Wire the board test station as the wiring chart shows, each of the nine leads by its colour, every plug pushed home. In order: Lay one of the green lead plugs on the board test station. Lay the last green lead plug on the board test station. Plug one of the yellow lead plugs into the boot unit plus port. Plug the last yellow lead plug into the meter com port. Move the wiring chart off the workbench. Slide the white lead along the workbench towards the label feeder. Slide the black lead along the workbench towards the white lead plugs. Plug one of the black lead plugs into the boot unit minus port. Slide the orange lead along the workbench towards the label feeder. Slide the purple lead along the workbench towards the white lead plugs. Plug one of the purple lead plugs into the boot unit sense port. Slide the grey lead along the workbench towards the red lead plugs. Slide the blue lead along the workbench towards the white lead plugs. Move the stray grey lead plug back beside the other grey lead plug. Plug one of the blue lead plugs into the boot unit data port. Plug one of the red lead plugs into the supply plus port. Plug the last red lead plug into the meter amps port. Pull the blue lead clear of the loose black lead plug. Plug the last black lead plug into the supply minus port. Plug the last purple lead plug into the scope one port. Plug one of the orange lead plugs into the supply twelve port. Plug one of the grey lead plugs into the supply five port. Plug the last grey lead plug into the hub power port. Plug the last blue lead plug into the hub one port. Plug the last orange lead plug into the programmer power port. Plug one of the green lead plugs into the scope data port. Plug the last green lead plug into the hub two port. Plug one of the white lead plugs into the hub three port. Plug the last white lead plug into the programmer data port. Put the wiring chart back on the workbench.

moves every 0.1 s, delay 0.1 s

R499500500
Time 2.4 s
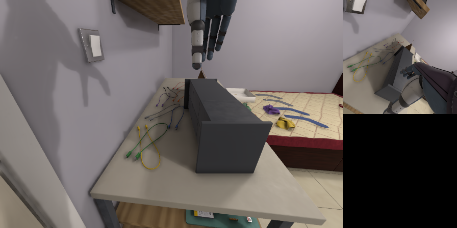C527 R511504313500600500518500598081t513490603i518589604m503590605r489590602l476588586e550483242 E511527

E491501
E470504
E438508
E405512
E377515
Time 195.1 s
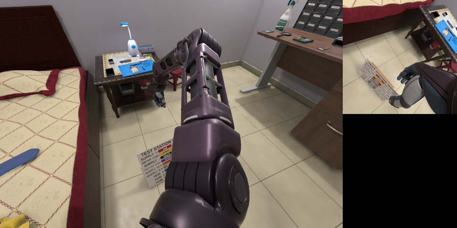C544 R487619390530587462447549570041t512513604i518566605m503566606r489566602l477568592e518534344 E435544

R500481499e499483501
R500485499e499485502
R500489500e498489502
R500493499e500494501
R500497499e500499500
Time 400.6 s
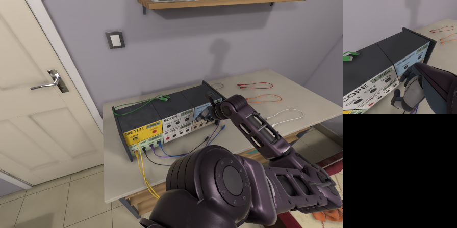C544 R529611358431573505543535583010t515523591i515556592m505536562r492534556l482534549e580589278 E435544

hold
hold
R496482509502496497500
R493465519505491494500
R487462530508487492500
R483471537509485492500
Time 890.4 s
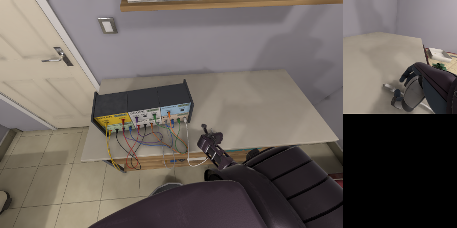C557 R564696340499583556600500502011t514523591i515556591m506537563r492534555l482533550e559622263 E479558

R499512500
hold
R500502499
hold
hold
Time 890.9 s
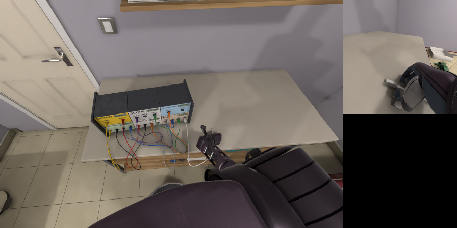C557 R564699341498583556600500502011t514523591i515556591m506537563r492534555l482533550e557622265 E479558

hold
R499500501t500505500i500495500
R499500502
hold
Ri501495500
Ri500495500
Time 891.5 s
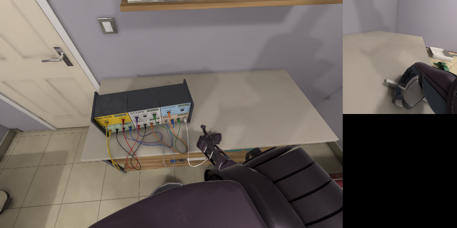C557 R564699341498583556600500502004t514528591i515551591m506537563r492534555l482533550e556622265 E479558

Rt500496500
Ri500495500
Ri501495500
Ri501495500
Ri501495499
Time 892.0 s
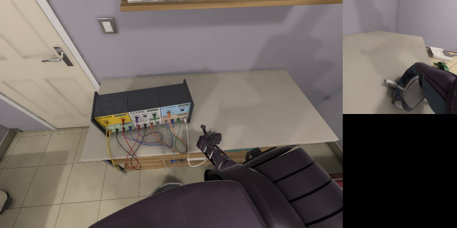C557 R564699341498583556600500502004t514525591i516545592m506537563r492534555l482533550e556622265 E479558

Rt500501500i500498499
Rt501507497i501495496m499500499l501500499
Rt502515493i502489492m500500497r500500498l501500498
Rt503521489i504484487
Rt503520489i503484486m500500497r500500498l501500498
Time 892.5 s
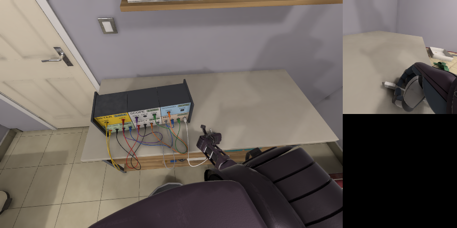C557 R564699341498583556600500502000t514527590i517540590m505537561r492534554l482533549e556622265 E479558

R499493501500500501500t503517491i503486489m500500497r500500498l501500498
R498477505500500504500t503515493i503488491r500500498
R496463507499500510500m500500497r500500498l500500498
R488459505498498520500t503516492i503487490r500500498l500500498e532490485
R479464501498497528500t503518490i504485488m500500498r500500498l500500498e533488487
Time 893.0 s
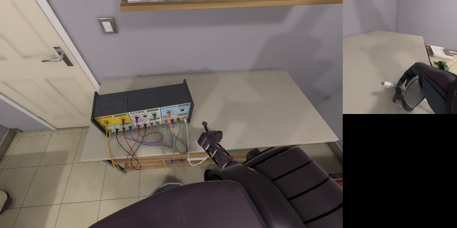C557 R564691343494583556600506502000t514528590i516540591m506537557r492534552l483533547e561621262 E479558

R471471498497496532500t503520489i504484487m500500498r500500498l500500498e529488490
R468478496497497534500t503520488i504483486m500500498r500500498e523489493
R467483495496497534500m500500498r500501498l500501499e520490495
R466485494496497534500i504483485m500501498l500501499e517490497
R466487494495497534500e515491499
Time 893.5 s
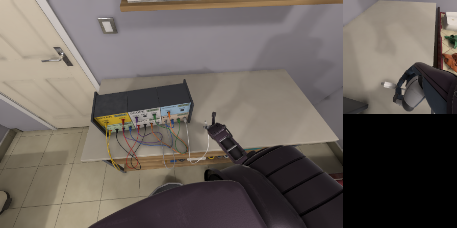C557 R549678342451571551583555505000t514528591i517540591m506537554r492534549l482533544e574616257 E479558

R466488494495498534500e512492501
R465490493495498535500t504521487r499501499l500501499e510494503
R465490494494499534500
R464489497494499534500
R463489502494499533500
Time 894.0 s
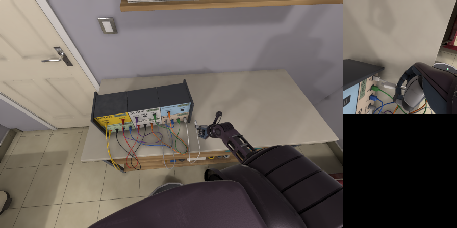C557 R530670338416532543535594500000t514529591i517540591m506538553r491536547l482535543e578613258 E479558

R464490511494499532500
R469492521494500527500
R479495528496500517500
R489498526499500507500
R496500515500500502500
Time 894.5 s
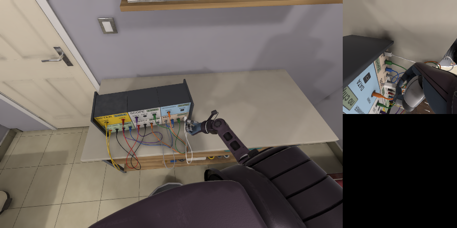C557 R516665345409499541495600492000t513529591i517540591m506538553r491536547l482535543e570617266 E479558

hold
hold
hold
R499501502495495502500
R500501504491489504500
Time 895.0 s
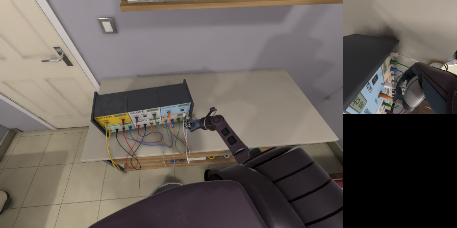C557 R515665348409497541493599492000t513529590i517540591m506538553r491536547l482535543e568617270 E479558

R500499506488486506500
R500499505488485506500
R499499505488485506500
R500498504489486505500e484482546
R499498502492491504500e489485533
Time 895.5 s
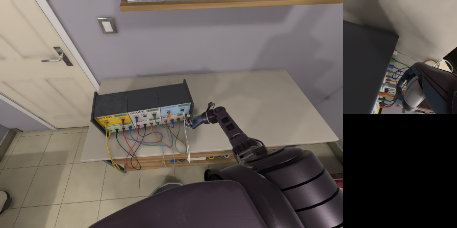C557 R515665350402493519487594470000t513529590i517540591m506538553r491536547l482535543e562611291 E479558

R500498501
hold
hold
hold
hold
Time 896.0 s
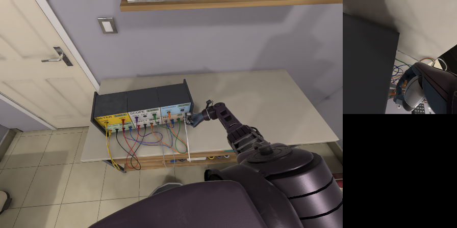C557 R516665350401491514487593464000t513529590i517540591m506538553r491536547l482535543e561609294 E479558

R498500502
R498500503
R498500503
hold
hold
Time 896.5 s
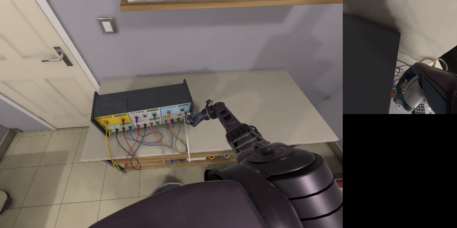C558 R515665351401491514487592464000t513529590i517540591m506538553r491536547l482535543e559609296 E479558

hold
hold
R499499498
hold
R499499500e503496503
R498499501e502495505
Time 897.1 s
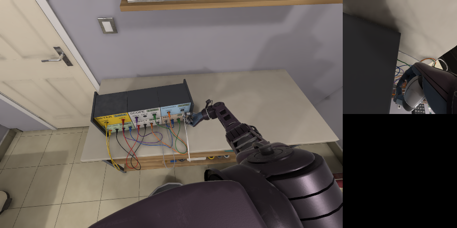C557 R515665351401492514487592464000t513529590i517540591m506538553r491536547l482535543e560609296 E479558

R499499502e501495506
R499499502
R499499502
R498499502
hold
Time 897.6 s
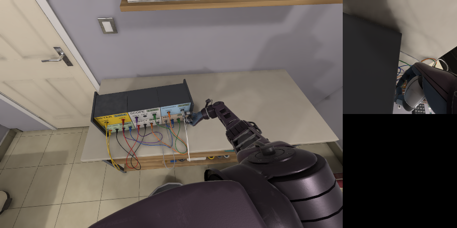C557 R515665353401492514487592464000t513529590i517540591m506538553r491536547l482535543e560607298 E479558

hold
R499500500
hold
hold
R499499500
hold
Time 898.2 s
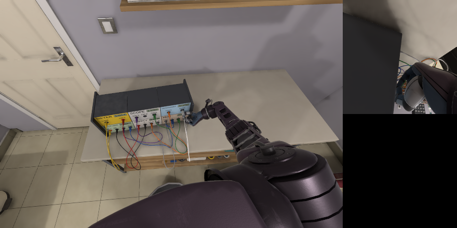C557 R515665352401492514487593464000t513529590i517540591m506538553r491536547l482535543e559607298 E479558

hold
hold
R499499501
R499499502
R498499503
R498499504
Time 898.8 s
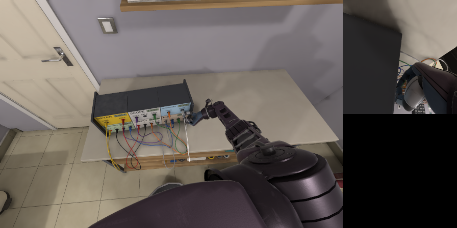C557 R515665353401492514487592464000t512530590i517540591m506538553r491536547l482535543e559607299 E479558

hold
hold
hold
hold
R498498504
R498498505
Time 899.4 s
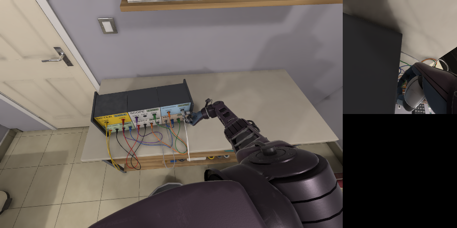C557 R515665353401492514487592464000t512530590i517540591m506538553r491536547l482535543e558607300 E479558

R497498506
R497498506
hold
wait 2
R497498505
R497498506
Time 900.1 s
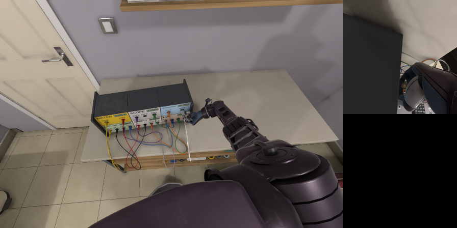C557 R515665354401492514487592464000t511530590i517540591m506538553r491536547l482535543e557606301 E479558

R496498507
R496497508
R496497508
hold
hold
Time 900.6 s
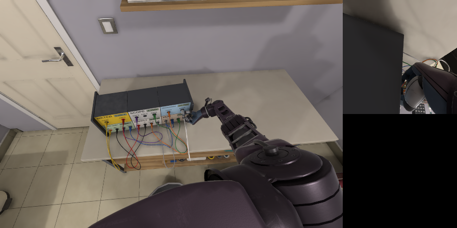C557 R515665355401492514487592464000t511531590i516540591m506538553r491536547l482535543e555605303 E479558

hold
R497498503t506518490i504483486
R498498501t505511494i502491492m500500502r500500501l500500501
R498498500t504501499i499505499m500499504r500499503l501499505
Rt503495501i498513501m500499508r500499505l500499504
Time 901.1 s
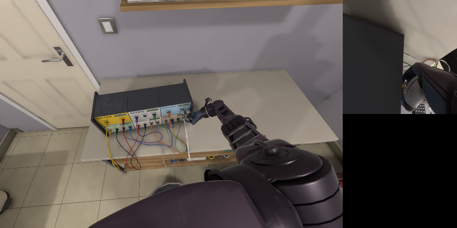C557 R515665355401492514487592464000t511530590i516541591m506538553r491536547l482535543e556606302 E479558

Rt504494501i498513501l501499506
Rt503494501i498512501
Rt504495501i500504500m500500503r500500502l501499502
R501499499t503496501i500499500l500500501
R507499495t500500501i500498500r500500502e510498498
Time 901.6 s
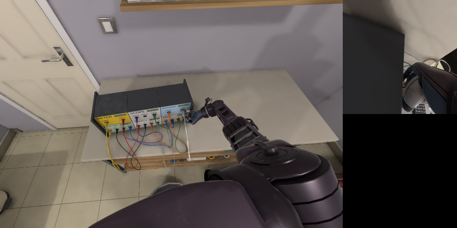C557 R515665355401492514487593464010t515524590i514556592m506537561r491535553l482533550e557606301 E479558

R513499492t499501500e516497496
R516499491
R518499491r500499501
R521498489
R525497488e523494491
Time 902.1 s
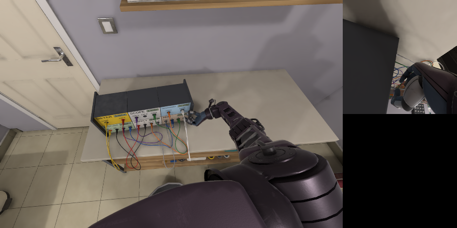C557 R522664351401492514487593464009t515524590i515554592m506537562r491534555l482533550e565605298 E479558

R526496487e524492492
R528493488e524490493
R531487491
R533483493
R535481494e525483495
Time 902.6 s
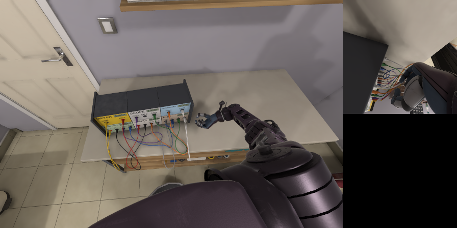C557 R534662347401492514487593464008t515525590i515554592m506537562r491534555l482533550e574602294 E479558

R535480494e524481497
R535480494e522478500
R528483495e516479503
R516490497
hold
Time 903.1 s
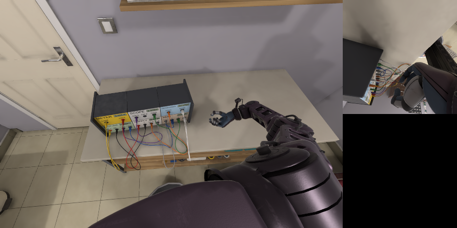C557 R552652344401492514487593464008t515525590i515554592m506537562r491534555l482533550e586591293 E479558

hold
hold
hold
hold
R498499499
hold
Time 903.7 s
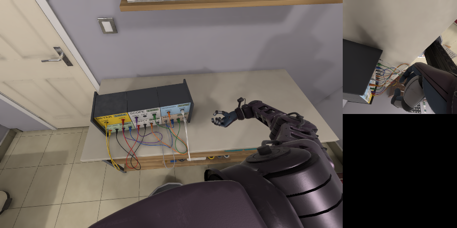C557 R552652344401491514487592464008t515525590i515554592m506537562r491534555l482533550e586591293 E479558

hold
R499499499
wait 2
R500499499501500499500
R507499498503500498500
R521498495507499494500
R538497493511498490500
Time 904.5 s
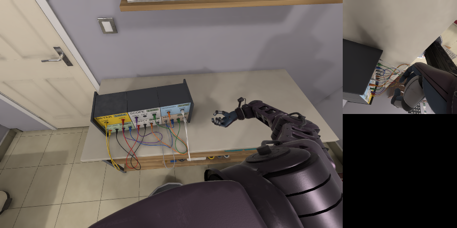C558 R553652344401492514488593466008t515525590i515554592m506537562r491534555l482533550e588590293 E479558

R554492491516496485500
R566485490521492480500
R573476490525486475500e530459484
R573467494527479471500e527453487
R569458500527472468500e521444493
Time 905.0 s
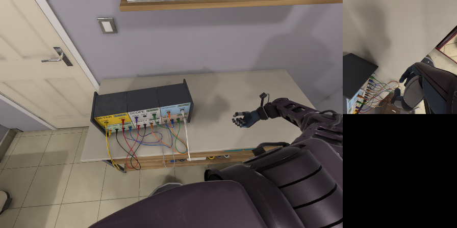C557 R580648340402517504517598495008t515525590i515554592m506537562r491534555l482533550e599577286 E479558

R556451509525465467500e513440503
R542448518522459467500e503440511
R523451525518454469500e494444519
R506457529514453472500e486450524
R491467530510453476500e481461528
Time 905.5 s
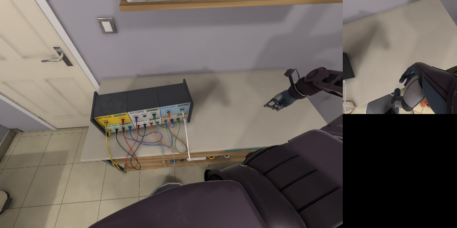C557 R607627344434569470547569555008t515525590i515554592m506537562r491534555l482533550e604548289 E479558

R481475529508456480500e479469527
R477485525505462484500e479479525
R478492519503471489500e482486519
R483496512501481493500
R491498505501491497500
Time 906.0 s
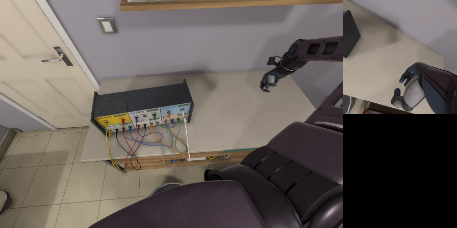C558 R602617357489587452516549586008t515525590i515554592m506537562r491534555l482533550e595533301 E479558

hold
hold
R499499498500500500500
hold
hold
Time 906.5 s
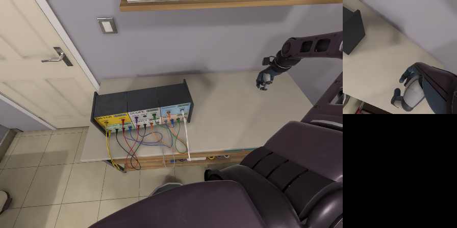C557 R600617359496588452510548587008t515525590i515554592m506537562r491534555l482533550e593532303 E479558

Rt500497504i499504506m499500504r500500501
Rt500487512i499515513m499503519r500499513l501498505
Rt500477514i501527513m497522537r499508534l500501524
Rt500471508i502527506m498543537r496540545l497523539
Rt498477502i504516501m498549523r498553534l494548532
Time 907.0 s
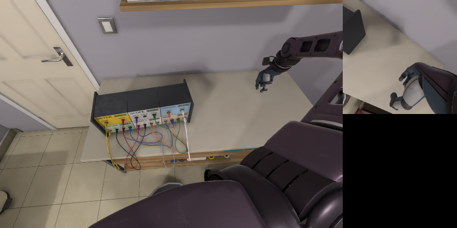C558 R600617359496588452510548587030t515513602i513570605m504540583r491532570l482530558e593532302 E479558

Ri503509498m501528508r499544513l494554511
Rt498494499i502504499m501516500r501521500l496534497
Rr501510498
Rl500504498
Rr500504499 B500500496
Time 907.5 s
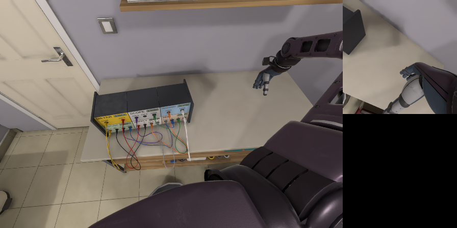C558 R600617359496588452510548587081t513489603i517589604m503589606r490588603l476586587e593532302 E479558

B500500488
B501499480
B501499473
B501499466
B501499458
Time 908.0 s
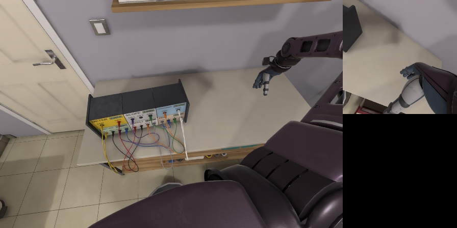C558 R600617359496588452510548587081t513489603i517589604m503590605r490590602l476588586e593532302 E479558

B502498451
R499499498 B502498445
B502498439
B502498434
B502497429
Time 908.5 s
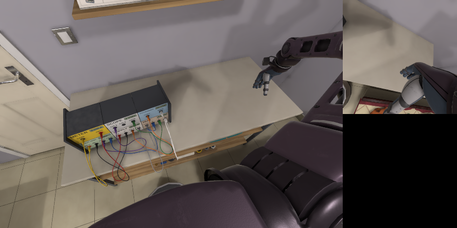C558 R600617359496588452510548587081t513489603i517589604m503590605r490590602l476588586e593532302 E479558

B502497425
B502497421
B503497419
B503497415
B503497414
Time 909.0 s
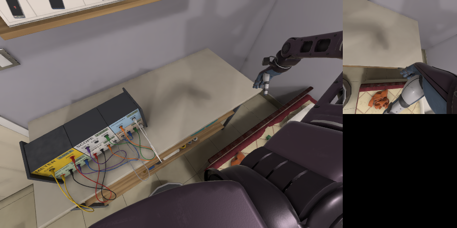C558 R600617359496588452510548587081t513489603i517589604m503590605r490590602l476588586e596532300 E479558

B502497414
B502497413
B503497415
B503497417
B503497419
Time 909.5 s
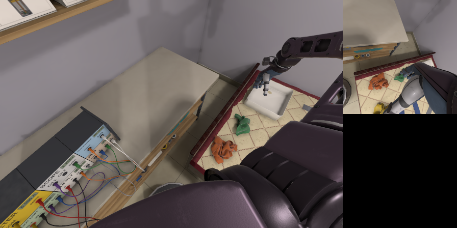C557 R600617359496588452510548587081t513489603i517589604m503590605r490590602l476588586e593532302 E479558

B502498421
B502498426
B502498430
B502497435
B502498441
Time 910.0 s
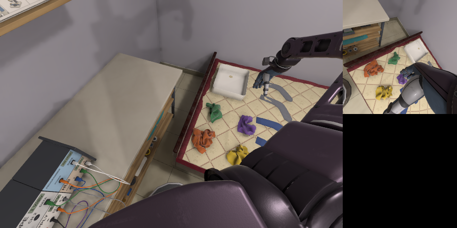C557 R600617359496588452510548587081t513489603i517589604m503590605r490590602l476588586e595532301 E479558

B502498446
B502499453
B501498460
B501499467
B501499475
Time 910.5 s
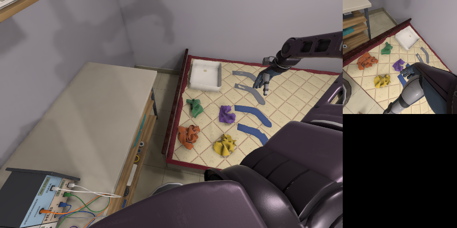C557 R600617359496588452510548587081t513489603i517589604m503590605r490590602l476588586e594532302 E479558

B501500482
B500500489
B500500495
B500500494
B501500487
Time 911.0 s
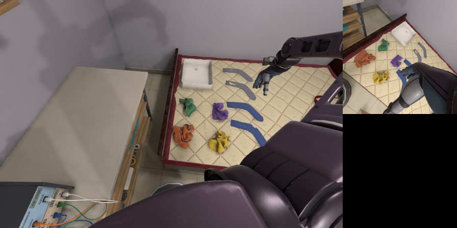C558 R600617359496588452510548587081t513489603i517589604m503590605r490590602l476588586e593532302 E479558

B501500478
B501501471
B501501463
B502501456
B502501449
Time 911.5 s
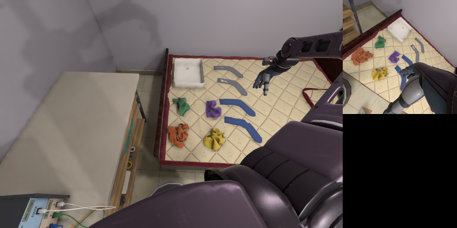C558 R600617359496588452510548587081t513489603i517589604m503590605r490590602l476588586e593532302 E479558

B502502444
B502502437
B503501431
B503501427
B503502423
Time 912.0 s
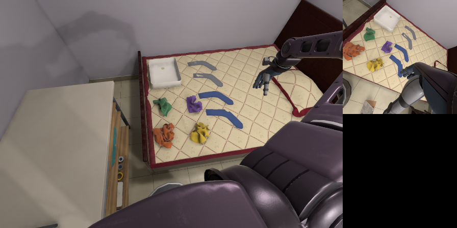C558 R600617359496588452510548587081t513489603i517589604m503590605r490590602l476588586e593532302 E479558

B503502420
B504502418
B504502416
B503502415
B503502415
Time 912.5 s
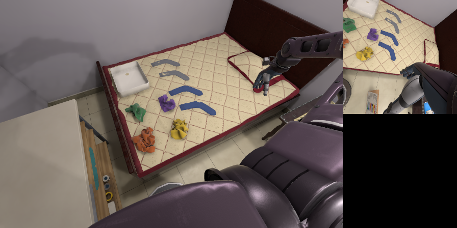C558 R600617359496588452510548587081t513489603i517589604m503590605r490590602l476588586e593532302 E479558

B503502414
B504502415
B503502417
B503502420
B503502422
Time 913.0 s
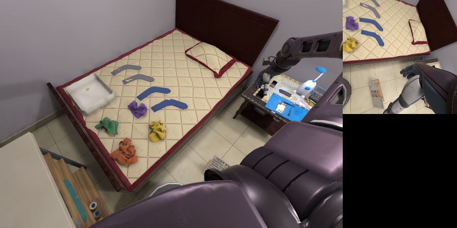C558 R600617359496588452510548587081t513489603i517589604m503590605r490590602l476588586e593532302 E479558

B503502426
B503502431
B503501437
B502501443
B502501448
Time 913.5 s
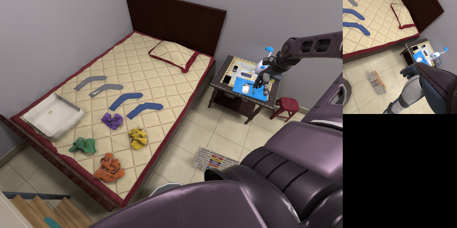C557 R600617359496588452510548587081t513489603i517589604m503590605r490590602l476588586e593532303 E479558

B502501456
B502501462
B501501470
B501501478
B500500486
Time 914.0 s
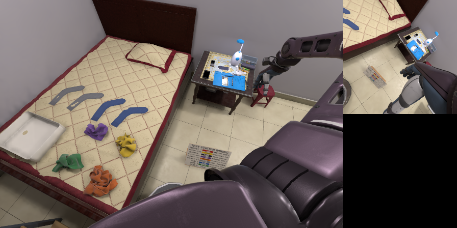C557 R600617359496588452510548587081t513489603i517589604m503590605r490590602l476588586e593532302 E479558

B500500493
hold
hold
hold
hold
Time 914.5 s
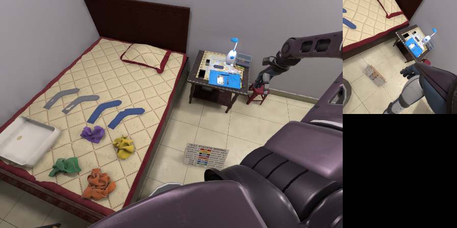C558 R600617359496588452510548587081t513489603i517589604m503590605r490590602l476588586e593532302 E479558

R499502499
R499506499e500509500
R499511499e501514500
R499515499e501518499
R499519499e500520500
